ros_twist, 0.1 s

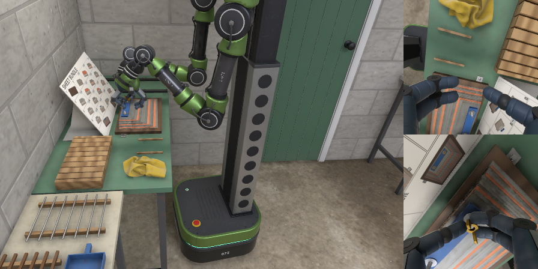R 460 -232 858, -8 1 -100, -79 -62 6, 6, tips 0 -13 128, 12 7 130, -12 12 130. L 444 76 979, 1 0 -100, 100 3 1, 33, tips 0 25 129, 12 -24 131, -12 -24 130. Base. Camera 437 1182 1583, -22 -80 -56, -97 24 5

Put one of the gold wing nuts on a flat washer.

right_twist: {linear: {x: 0.000, y: 0.000, z: -0.010}, angular: {x: 0.00, y: 0.00, z: 0.00}}
right_gripper: {position: 0.000}
right_thumb: {thumb_x: 0.000, thumb_y: 0.000, thumb_z: 0.000}
right_index: {index_x: 0.000, index_y: 0.000, index_z: 0.000}
right_middle: {middle_x: 0.000, middle_y: 0.000, middle_z: 0.000}
left_twist: {linear: {x: 0.000, y: 0.000, z: 0.000}, angular: {x: 0.00, y: 0.00, z: 0.00}}
left_gripper: {position: 0.032}
left_thumb: {thumb_x: 0.000, thumb_y: 0.000, thumb_z: 0.000}
left_index: {index_x: 0.000, index_y: 0.000, index_z: 0.000}
left_middle: {middle_x: 0.000, middle_y: 0.000, middle_z: 0.000}
cmd_vel: {linear: {x: 0.000, y: 0.000}, angular: {z: 0.00}}
